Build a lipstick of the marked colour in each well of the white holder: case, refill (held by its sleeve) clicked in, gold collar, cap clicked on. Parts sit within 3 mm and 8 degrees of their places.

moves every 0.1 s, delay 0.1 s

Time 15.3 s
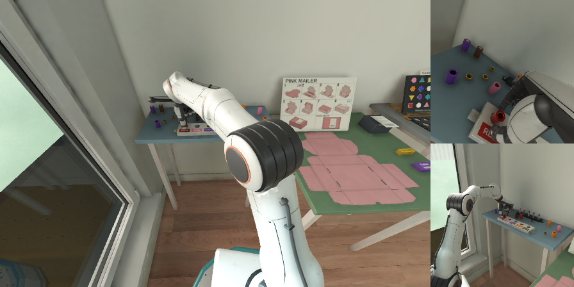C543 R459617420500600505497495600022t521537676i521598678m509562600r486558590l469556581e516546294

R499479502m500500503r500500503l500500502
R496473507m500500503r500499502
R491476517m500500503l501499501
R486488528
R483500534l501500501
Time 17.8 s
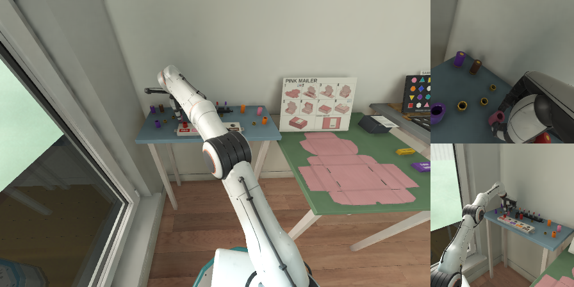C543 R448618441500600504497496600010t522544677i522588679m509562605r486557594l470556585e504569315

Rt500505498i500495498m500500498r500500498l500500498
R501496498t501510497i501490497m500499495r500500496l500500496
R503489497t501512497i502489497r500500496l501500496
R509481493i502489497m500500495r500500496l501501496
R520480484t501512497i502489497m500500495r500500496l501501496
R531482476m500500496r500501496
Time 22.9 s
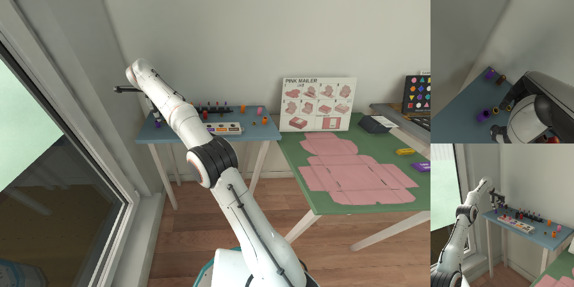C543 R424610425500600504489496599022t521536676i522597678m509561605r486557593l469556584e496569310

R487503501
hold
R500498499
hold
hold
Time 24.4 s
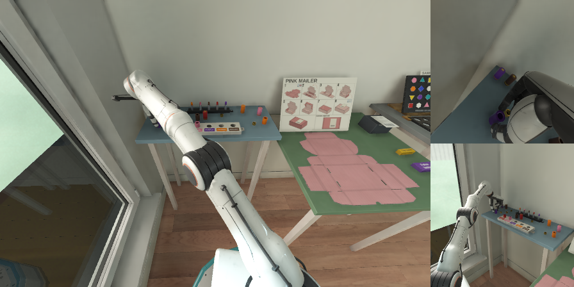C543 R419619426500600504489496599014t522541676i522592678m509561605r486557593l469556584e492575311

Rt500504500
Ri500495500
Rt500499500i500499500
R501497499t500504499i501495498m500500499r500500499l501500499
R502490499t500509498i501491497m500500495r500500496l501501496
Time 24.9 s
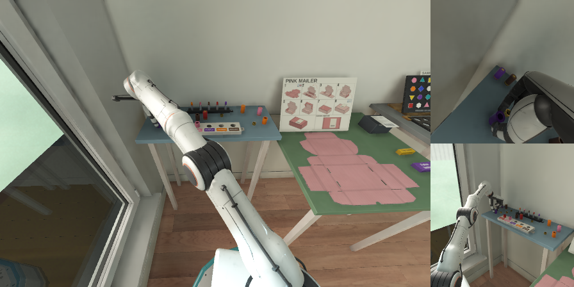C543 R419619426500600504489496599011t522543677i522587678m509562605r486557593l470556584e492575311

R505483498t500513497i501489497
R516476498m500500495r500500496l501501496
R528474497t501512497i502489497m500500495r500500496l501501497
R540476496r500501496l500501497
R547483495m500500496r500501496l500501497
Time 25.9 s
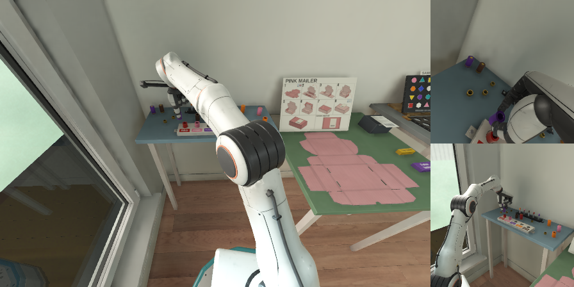C543 R455604424499600504489496599009t522544676i522586678m510562592r486558581l469559574e513550299

R552497496
R552500496
R550503496m500501499r500502499l500500499
R546508496
R538513496
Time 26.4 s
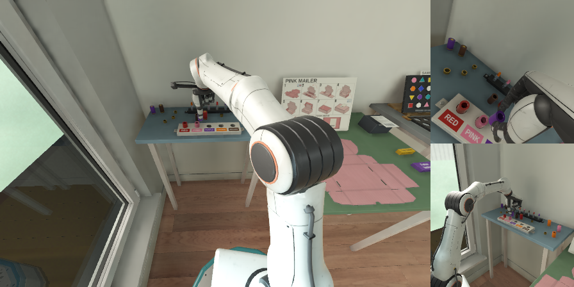C543 R484605421499600504488496599009t522544676i522586678m510564589r486561580l469560572e527541288

R524515497
R513514498
R505508499
hold
hold
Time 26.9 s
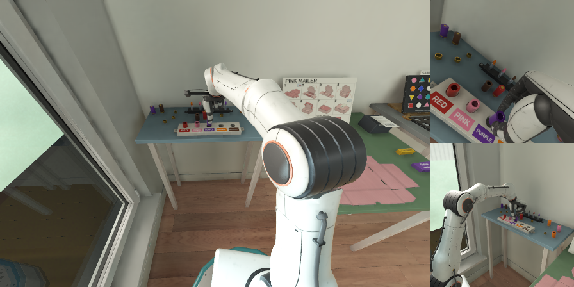C543 R491611421500600504489496599009t522544676i522586678m510564589r486561579l469560572e530540287

hold
R500502499
R499505499499500500500
R500508499
R501509499
R501510499
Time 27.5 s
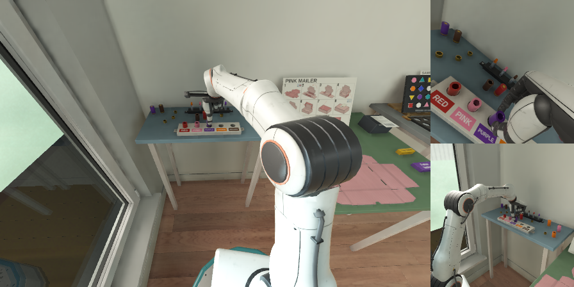C543 R491613421500600503489497599009t522544676i522586678m510564589r486561579l469560572e529540288

R501509499
R501505499
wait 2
Rt501509498i501492498
Rt500503499i500497499
Rt500499500i500501500
Rt500499500i500501500
Rt500498500i500502500
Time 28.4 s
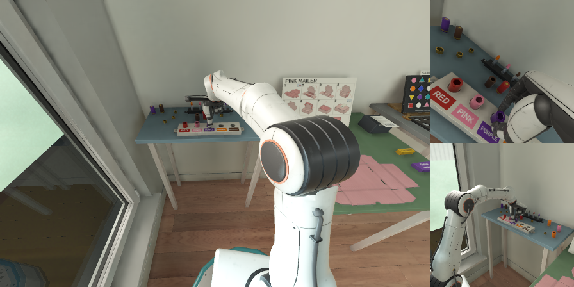C543 R491617421500600503489497599011t522543676i522588678m510564589r486561579l469560572e529540288

Rt500498500i500502500
Rt500494500i500507500m500499502r500499502l500499502
Rt500492500i499507500m500501505r500500505
Rt500493500m499500507r500499506l501497507
Rt499495500i499502500m499500507r500495506l502496506
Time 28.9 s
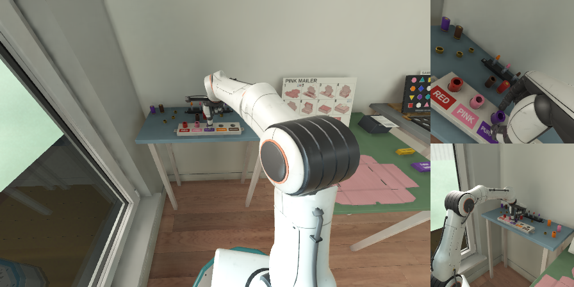C543 R491618421500600503489497599024t522535676i522596678m509564594r486561584l468558575e529540288

R501497499m499498510r500496506l501498507
R501490499t500501500r500501505l501500505
R504483499t500503500m500499505r500501505
R517480501501501500500m500500503r500500503l501500502
R532481504r500499502
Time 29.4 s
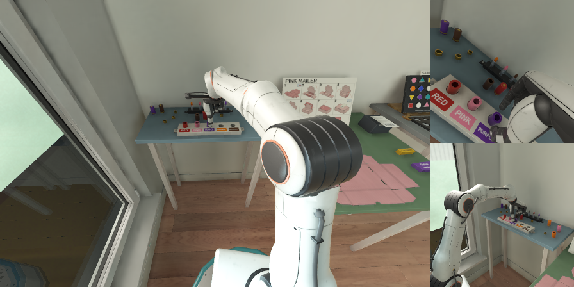C543 R494612421500600503489497599022t521535676i521597678m509561604r486558593l470556584e530540287

R543487506500502500500l500500501
R550493508
R552498508500502500500
R554499508
R554499508500502500500
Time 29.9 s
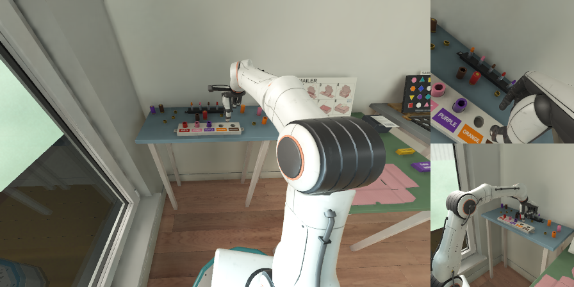C543 R520609426500600503492497600022t521536676i521597678m509561605r486557593l469556584e537539288

R553499508501502500500
R553500507501502500500
R553500507
R552499508500502499500
R552500508500503499500
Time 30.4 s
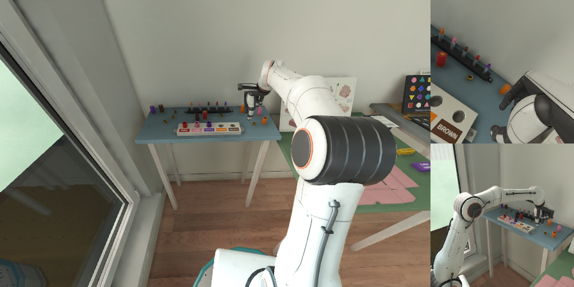C543 R548609430500600503495497600022t521536676i521597678m509561605r486557593l469556584e544542292

R549501507
R543501506501501500500
R534502505
R521504502
R509502500
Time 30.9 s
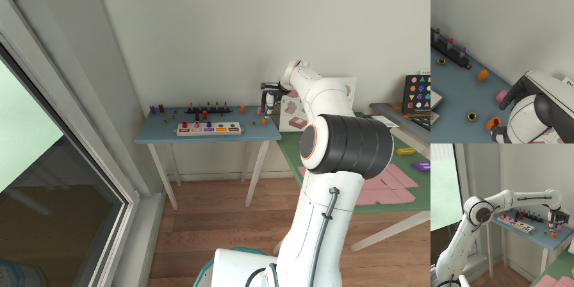C543 R568610433499600504497496600022t521536676i521597678m509561605r486557593l469556584e550545297

hold
R500499499
hold
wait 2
R499499500
hold
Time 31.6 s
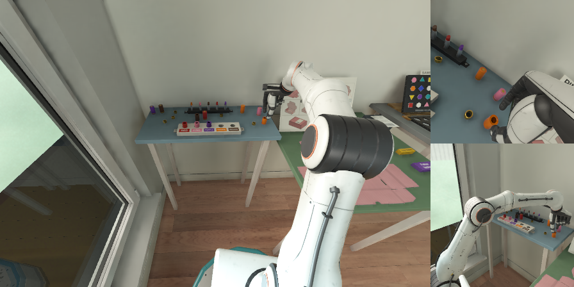C543 R569611433500600504497496600022t521536676i521597678m509561605r486557593l469556584e550545297

hold
hold
R500504498
R500509498
R500512498
R500513498t500502500i500497500
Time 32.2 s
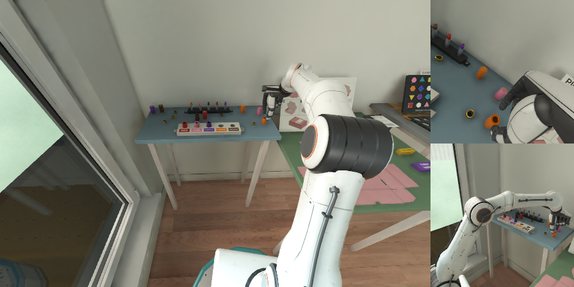C543 R569614433500600504497496600022t521536676i521597678m509561605r486557593l469556584e550545297

R500511499t500504500i500495500
R500507499t500504500i500494500
R500503499t500504500i501494500
R500501499t500503500i501494500
Rt500503500i501494500m499500500
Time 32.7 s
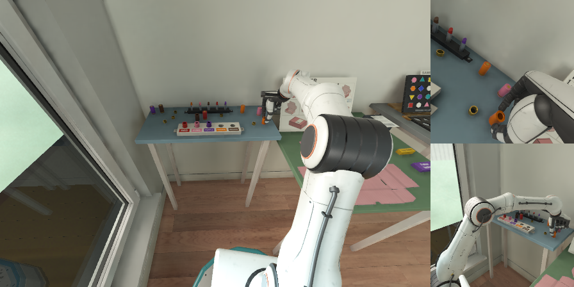C543 R569619433500600504497496600014t521541676i522590678m509562605r486557593l469556584e550545297

Rt500503500i500494500
Rt500500501i500497500
Rt500504499i500495498m501500499l501500499
R500498499t501509498i501492497m501500496r500500496l501501496
R498492499t501513496i501489496m501500495
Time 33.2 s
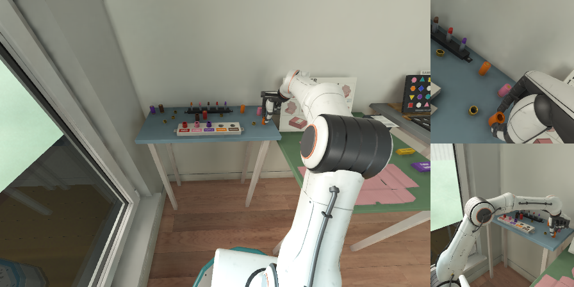C543 R569619433500600504497496600010t521542677i523585678m509562605r486557593l470556584e550545297

R495485498m500500495r500500496l501501496
R482482495t501513497i501488497m500500495r500500496l501501497
R469484493m500500496r500500496l501501497
R458488491m500500496r500501496l500501497
R454492490i502488496m500500496r500501496l500500497
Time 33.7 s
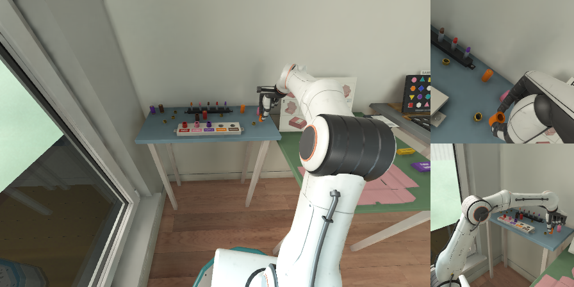C543 R562612432500600504497496600009t521543676i522585678m509562597r486557587l470557578e547543294

R451495490m500500496r499501496l500501497
R452497490m500500496r499501496l500501497
R452498490m500501496
R453498490m500501497r500502498l500501498
R452498490
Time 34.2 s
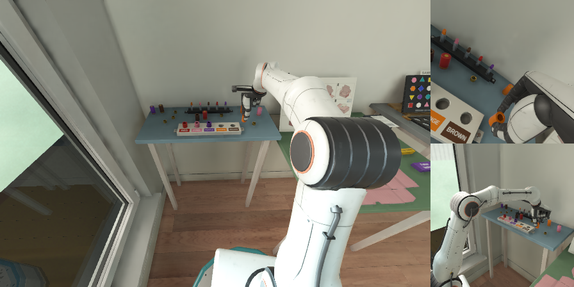C543 R536610427500600504497496600009t521543677i522584678m509563591r486559581l469559573e540540288

R453498490499500501500
R458498491
R462500491
R473502493
R482502495
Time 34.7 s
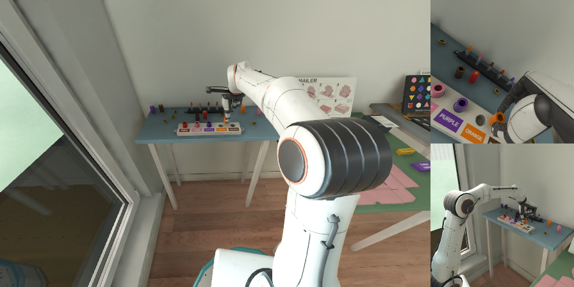C543 R510610422500600504498496600010t521543677i522584678m509563590r486560580l469560572e534539285

R493502497
hold
R501499499
hold
hold
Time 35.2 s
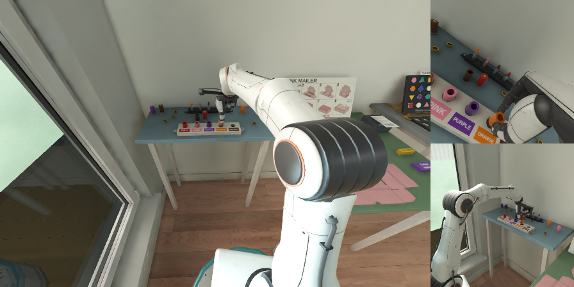C543 R507611422500600504497496600010t521543677i522584678m509563590r486560580l469560572e533539285

hold
hold
hold
R502498499
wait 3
R500502499
R500506499499500500500
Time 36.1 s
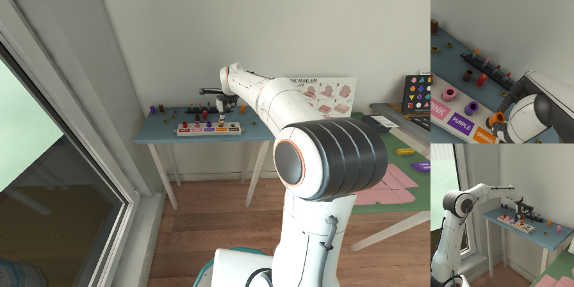C543 R507611422499600504497496600010t521543677i522584678m509563590r486560580l469560572e533539285

R500509499
R501509500
R501509499
R501509498
R501505499
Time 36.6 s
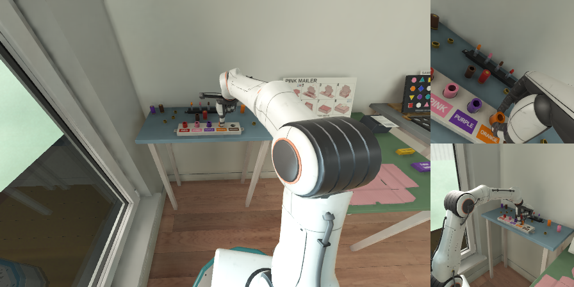C543 R507617422500600502497497600010t521543677i522584678m509563590r486560580l469560572e533539286

R501501499
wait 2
Rt501507498i501495498
R501499499t500499500i500499500
Ri500501500
Rt500498500i500501500
Rt500498500i500502500
Rt500497500i499503500
Rt500493500i499510500m500500503r500500504l501497503
Rt500496500m500498510r500498505l500498504
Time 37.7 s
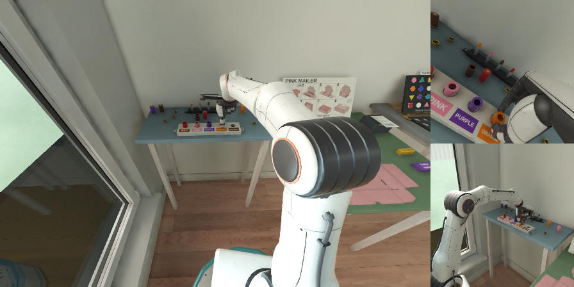C543 R507617422500600503497497600016t521539677i522588678m509563590r486560580l469560572e533539286

Rm500500508r500496506l501497508
Rt501501500m500500504r500498508l500499505
R500494499m499500503
R500487499m499500503r500501505l501500502
R494481503m500500503r500500503l501500502
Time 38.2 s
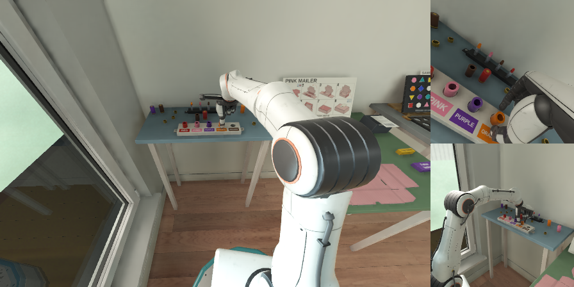C543 R507617422500600503497497600022t521536677i522597678m509562599r486557590l469556580e533539286

R483479509m500500503l501500502
R471482516m500500503r500500501l500500503
R463488521501500499500m500500503
R459493525m500500503l500499502
R457496525
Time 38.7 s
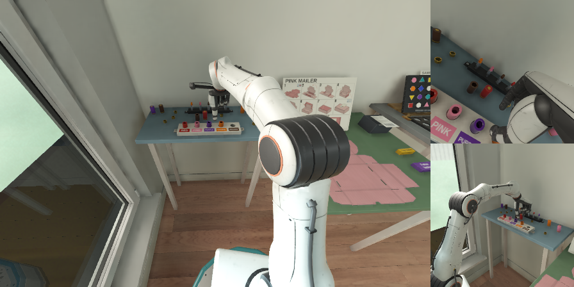C543 R493607430500600503498497600022t521536677i522597678m509562604r486557593l469556584e526545297

R460499524
R464502521
R471506517
R483509510
R492507505
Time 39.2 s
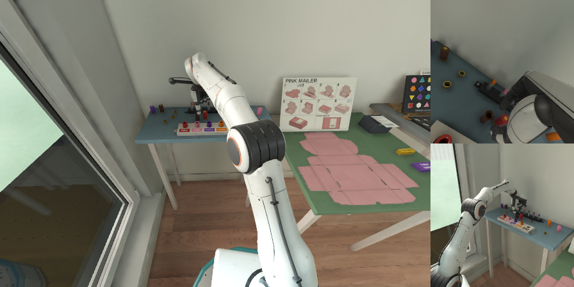C543 R474609442501600503498497600022t521536677i522597678m509562605r486557593l469555585e517558311

R499502501
hold
hold
R501499499
R501502499
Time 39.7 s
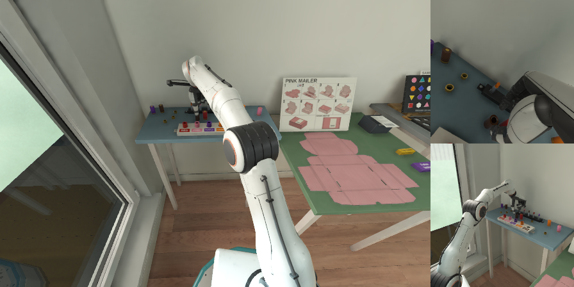C543 R473611443500600504498496600022t521536677i522597678m509561605r486557593l469555585e516559311

R501506499
R501510499
R501513499
R501512499t500505500i500494500
R501509499
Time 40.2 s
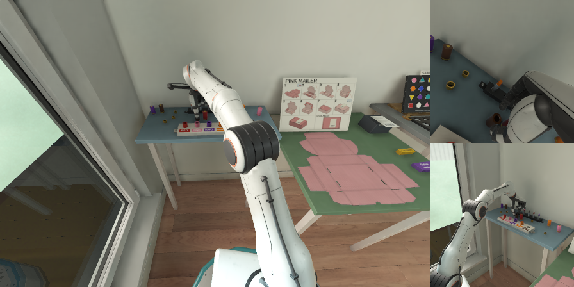C543 R473616443500600503498497600022t521536677i522597678m509561605r486557593l469555585e517558311

R501504499t500505500i500494500
R501501499t500504500i500494500
Rt500504500i500494500
R501499499t500504500i501494500
Rt500502499i500497499
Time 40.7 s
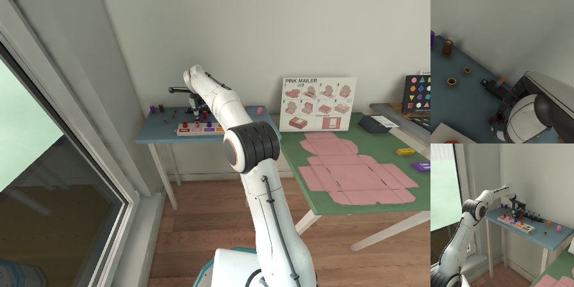C543 R473618443500600504498496600011t522543677i522588679m509562605r486557593l469555585e517558311

Rt500506498i501493497m500500498r500500498l501501498
Rt500511497i501489496m500499495r500500496l501501496
R501494499t501513497i502488497r500500496
R501486499m500500495r500500496l501501496
R502475499i502489497m500500495r500500496l501501496
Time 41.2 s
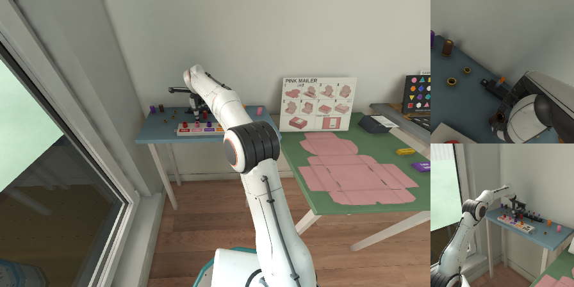C543 R473618443500600504498496600008t522544676i522586678m509561601r486557590l470556581e517558311

R504467497m500500496r500500496
R512467494m500500496r500501496l500501497
R525473489m500500496r499501496l500501497
R537482485m500500496r499501496l500501497
R544491481m500500496l500501497
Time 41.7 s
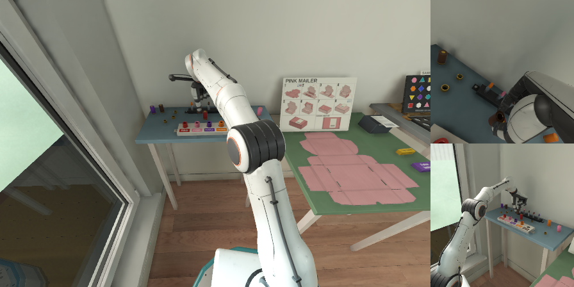C543 R479604441500600504498496600008t522544677i523586678m509562594r486558584l470558576e519555308

R547499479m500501497r500502498
R549503479500500500500
R549505479m500502498r500502499l500501499
R549506479
R546508481r499502499
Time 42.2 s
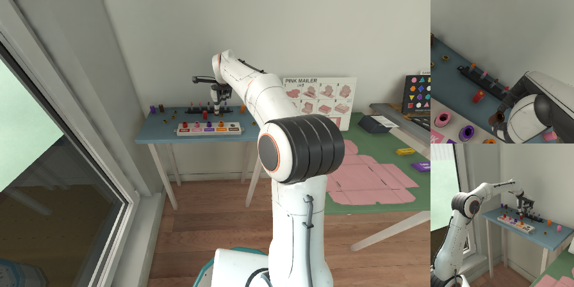C543 R506604429500600505497495600009t522544677i523586678m510564589r486560580l469560573e533541290

R543511482
R534513486
R521513491
R510510495
hold
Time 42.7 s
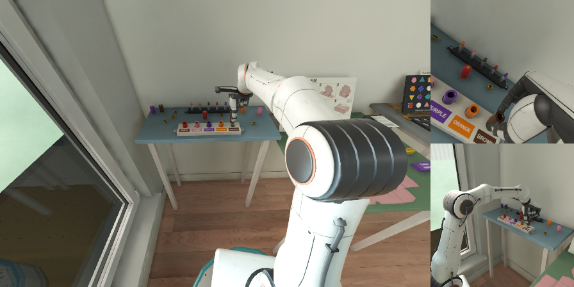C543 R523610423500600504497496600010t522544677i523586678m510564589r485561580l469560572e537538284

hold
hold
hold
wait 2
R500499498
hold
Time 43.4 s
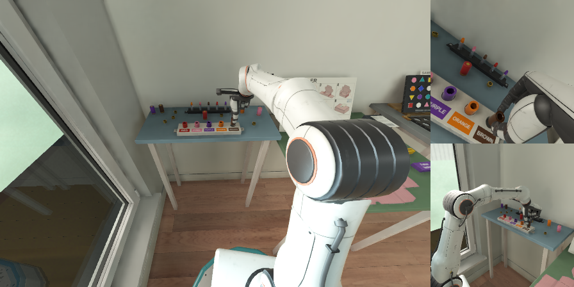C543 R523611422500600504497496600010t522544677i523586678m510564589r485561580l469560572e537538283

R500499499
hold
hold
R500501499
R500504500
R501507500
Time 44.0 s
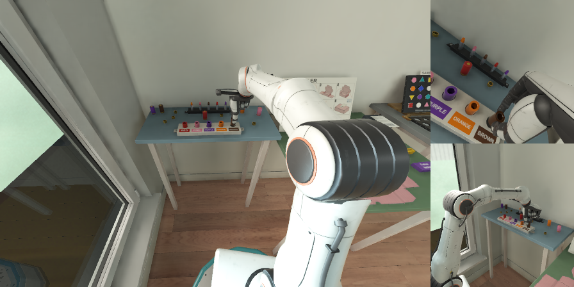C543 R523612422500600504497496600010t522544677i523586678m510564589r485561580l469560572e537538284

R501509499
R501510498
R500510499
R501506499
hold
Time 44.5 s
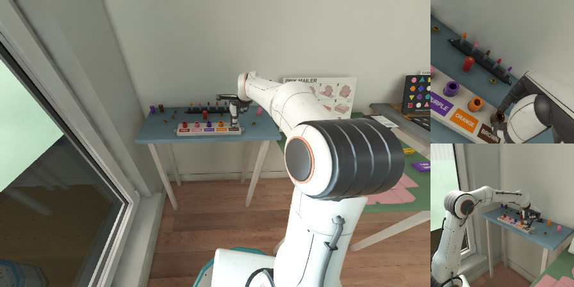C543 R523617422500600504497496600010t522544677i523585678m510564589r485561580l469560572e537538284

hold
hold
Rt501506498i500494498
R500499499t500499500i500499500
Ri500501500
Rt500499500i500502500
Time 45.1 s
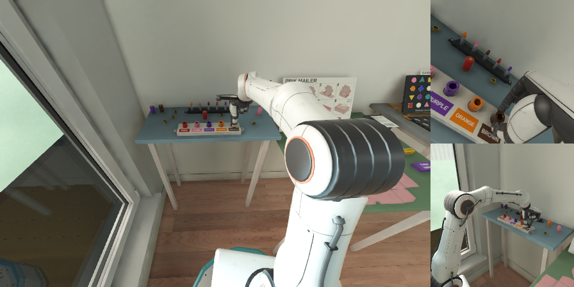C543 R523617422500600504497496600012t522542677i522587678m510564589r485561580l469560572e537538284

Rt500498500i500502500
Rt500497500i500502500
Rt500492500i500509500m500498506r500497504l501497503
Rt500495500i499508500m500499506r500496505l500498504
Rm499499511r500497509l501497508
Rm499500506r500499507l501499505
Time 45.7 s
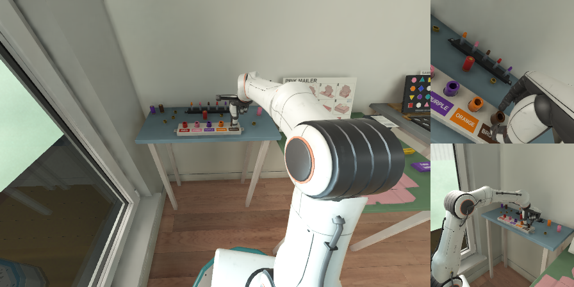C543 R523617422500600504497496600022t521536677i522595678m510562594r486558583l469558575e537538284

R501495499t500502500i500499500m499501505r500500506
R501488499m500500503l500500502
R506478499t500501500m500500503r500500503l500500502
R514470499m500500503r500500503l500500502
R520467500m500500503r500500502l501500502
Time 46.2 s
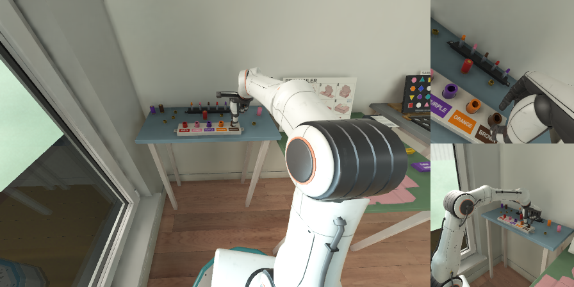C543 R524613422500600504497496600021t522537677i522596679m509562602r486557592l469556582e537538284

R522469500
R519477500500500501500m500500502l501499501
R515485500l501499501
R509493500
R504497499l500500501
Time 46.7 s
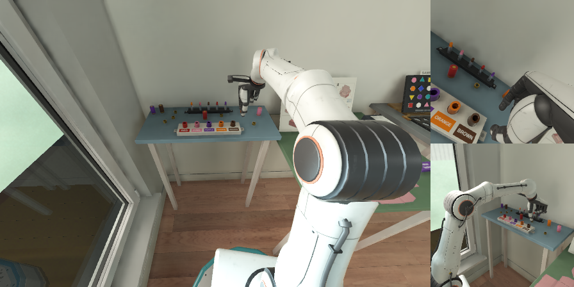C543 R534599423499600504497496600021t522537677i522596678m509562605r486557594l470555584e540538283

hold
hold
hold
B502502500
B509509500
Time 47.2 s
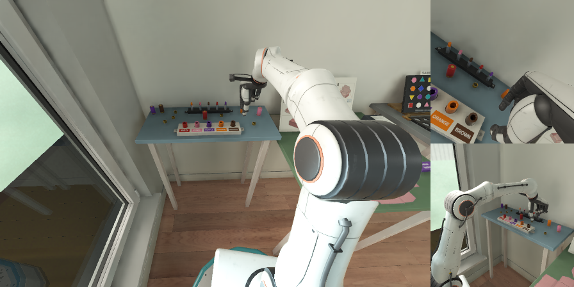C543 R534598423499600504497496600021t522537677i522596678m509562605r486557594l470555585e540538284

B519519500
B528529499
B535537499
B539541499
R500499500 B542543499
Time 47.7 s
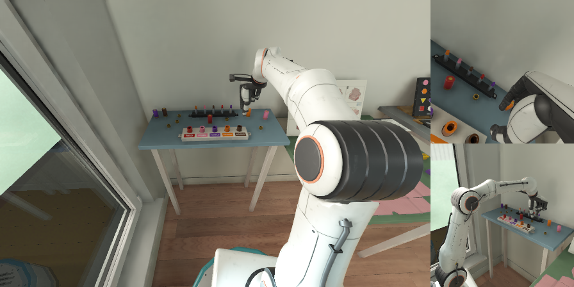C543 R534598423499600504497496600021t522537677i522596678m509562605r486557594l470555585e538538286

B542543499
B538539499
B534535500
B526527500
B517517500
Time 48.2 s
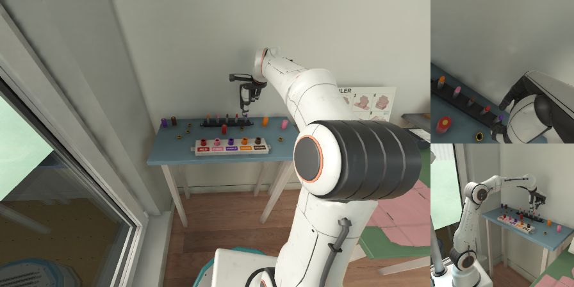C543 R535598423500600504497496600021t522537677i522596678m509562605r486557594l470555585e539538284

R502498498501500500500 B507507499
hold
hold
hold
hold
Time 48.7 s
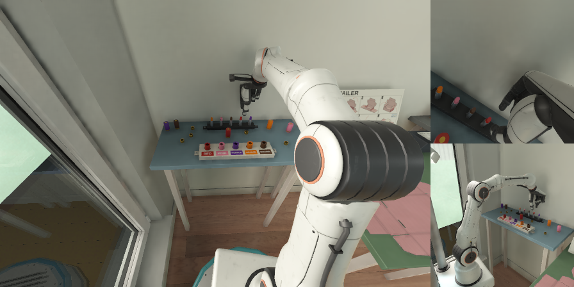C543 R535598423500600505497495600021t522537677i522596678m509562605r486557594l470555585e540538283

hold
hold
R499505502
R498511505
R498515505500499500500
